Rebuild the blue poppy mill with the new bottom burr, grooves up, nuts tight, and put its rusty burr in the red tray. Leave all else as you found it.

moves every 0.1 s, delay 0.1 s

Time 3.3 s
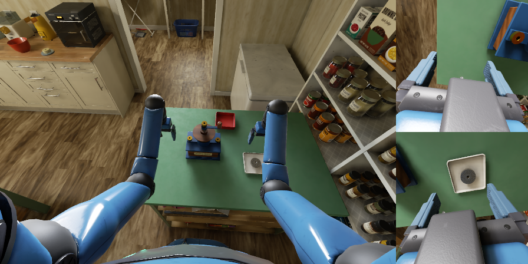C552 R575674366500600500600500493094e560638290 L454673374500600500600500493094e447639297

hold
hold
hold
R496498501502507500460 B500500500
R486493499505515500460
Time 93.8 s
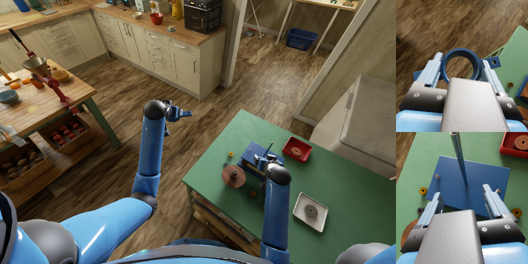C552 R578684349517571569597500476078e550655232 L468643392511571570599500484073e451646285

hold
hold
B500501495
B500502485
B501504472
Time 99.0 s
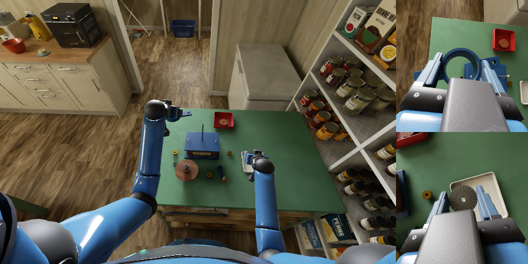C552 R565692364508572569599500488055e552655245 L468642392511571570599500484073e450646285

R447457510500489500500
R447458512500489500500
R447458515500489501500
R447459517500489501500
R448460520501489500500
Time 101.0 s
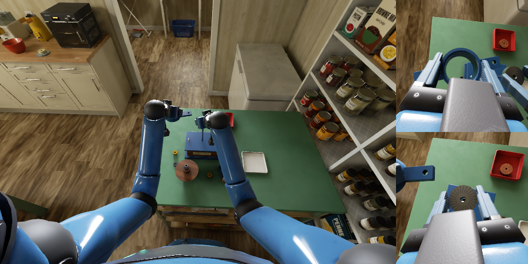C552 R503654386478572566595500531055e539645278 L468643392511571570599500484073e451646285

hold
hold
hold
R500505498
R500515498
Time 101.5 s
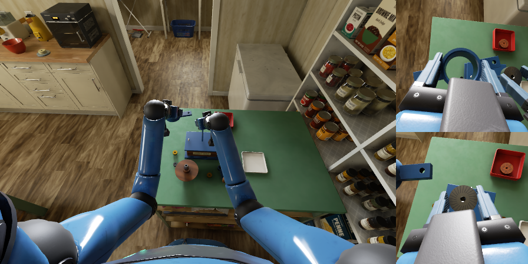C552 R504656386478572566595500531055e539645277 L468643392511571570599500484073e451646285

R500528499
R500538499
R501543498
R501544498
R500543498
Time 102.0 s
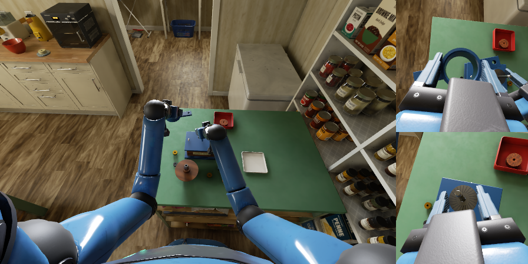C552 R504677386478572566595500531055e541648272 L468642392511571570599500484073e451646285

R500538498
R500528498
R500517498500500500523
R500508498
hold
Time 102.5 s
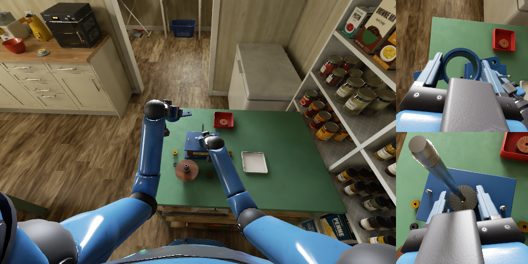C552 R503691386478572566595500531055e541648271 L468643392511571570599500484073e451646285

hold
hold
hold
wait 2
R502494495
R505488489500500500468
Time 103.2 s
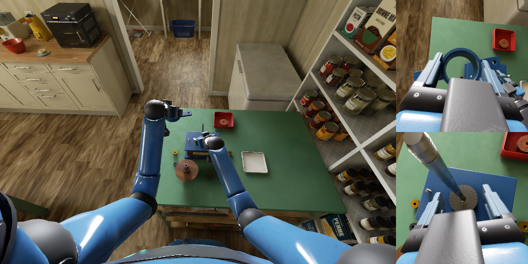C552 R503691386478572566595500531078e541648271 L468643392511571570599500484073e451646285

R510480481499498498500
R517475476497495495500
R529483482493488487500
R540495492489480479500
R544502498486475478500
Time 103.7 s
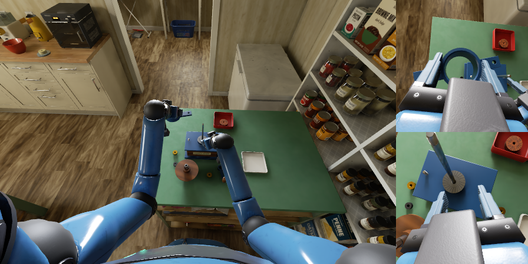C552 R516682377482581555587487548046e545650269 L468642392511571570599500484073e451646286

R544506499485473479500
R541510499484472481500
R538514498483472482500
R533521496483471485500
R527528495483471487500
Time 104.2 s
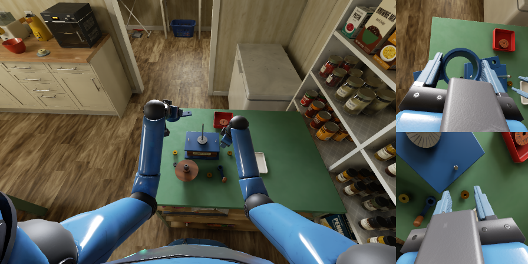C552 R538690376492598520543485589046e548642285 L468642392511571570599500484073e451646285

R521534496485474490500
R517536498488479494500
R510529498493488497500
R503518498497496498500 L501498499
R500508498 L508498497500502500500
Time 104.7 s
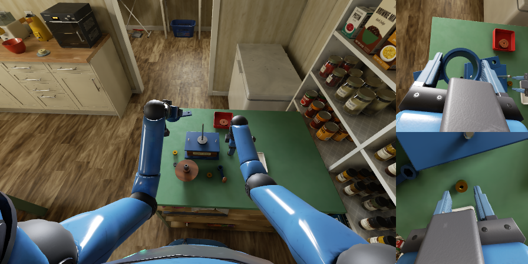C552 R545706375500600499512501599046e549635296 L468643391511571570599500484073e451646285

R499501499501500500500 L518497495500504500500
L533497494500506500500
L544498493500508500500
L539498494500507500500
R501500499 L528497496500506500500
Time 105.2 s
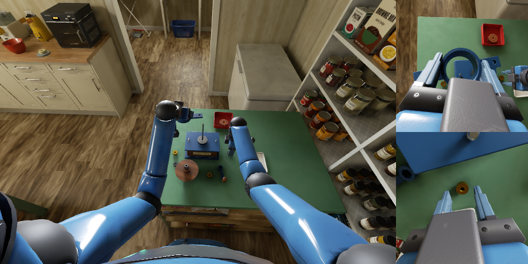C552 R545707375500600500512500599046e549635296 L485643389519571567596500473073e455645286

L520498497500505500500
L518499496500504500500
L525500495501505499500
L531501495501506499500
L525501495500505500500
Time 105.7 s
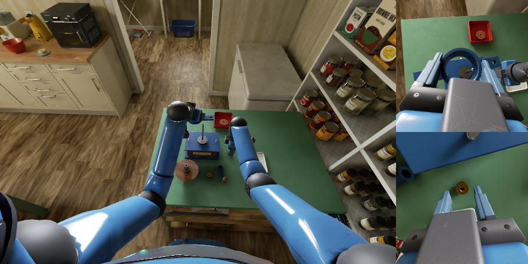C552 R545707375500600500512500599046e549635296 L497643388525571566594500465073e459644286

L516503497500503500500
L512513497501502500500
L510526497501502500500
L506541497500502500500
L502553498
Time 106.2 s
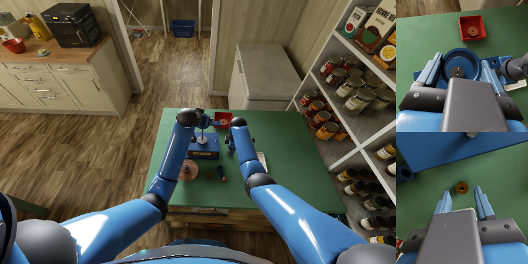C552 R545707375500600500512500599046e549635296 L505653387528571565591500459073e460645283

L499557498
L499552498
L499538499
L499523498
L500508499
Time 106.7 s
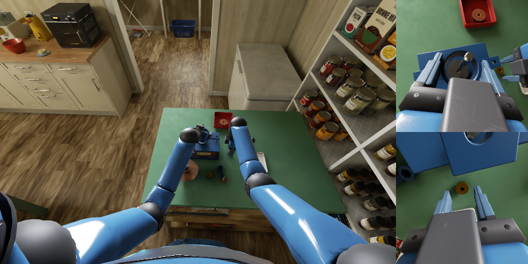C552 R545707375500600500512500599046e549635296 L505680387529571564591500459073e457649276

hold
hold
L499498498
R500500500 L499499499
R500507500 L499503500
R500515500 L499507500
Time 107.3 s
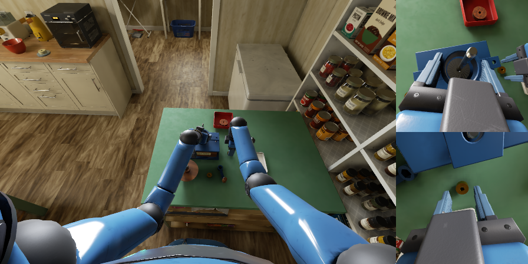C552 R545707375500600500512500599046e549635296 L505681387529571564591500459073e457649276

R500518499 L500509499
R500516499500500500470 L500508499
R500510499
L499501498
hold
